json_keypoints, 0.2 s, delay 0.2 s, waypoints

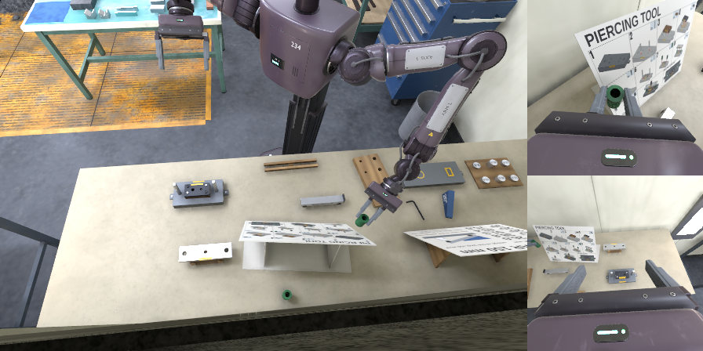R 451 -125 1414, 57 49 -65, 69 -72 7, 110. L 331 516 1062, 78 -5 -62, -7 -100 -1, 30. Base. Camera 791 434 1922, -37 -29 -88, -64 77 2
{"right": {"points": [382.0, -184.5, 1493.0, 406.0, -78.7, 1410.2, 495.8, -172.3, 1418.6]}, "left": {"points": [236.6, 521.9, 1136.7, 329.0, 491.2, 1062.3, 332.3, 541.0, 1062.6]}, "base": [0.0, 0.0, 0.000]}

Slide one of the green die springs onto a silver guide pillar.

{"right": {"points": [381.9, -184.4, 1493.0, 406.0, -78.5, 1410.3, 495.8, -172.1, 1418.8]}, "left": {"points": [304.9, 467.7, 1156.8, 391.6, 429.3, 1082.5, 397.8, 449.3, 1082.4]}, "base": [-0.2, 0.3, 0.000]}
